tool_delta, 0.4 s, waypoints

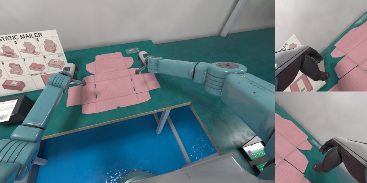R 23 486 618, -11 89 44, -23 -45 86, 48, tips 15 17 124, 21 80 126, 4 79 125. L -361 488 512, -12 89 45, 23 46 -86, 48, tips 16 -17 125, 21 -80 126, 4 -80 125. Base. Head -14 52. Camera 548, 0 78 62, 100 0 0

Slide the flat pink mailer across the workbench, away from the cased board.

R495494529498500500504t500497500i500501500m500500501 L498503528500500500505t500504500i500499500m500499500 B500500500
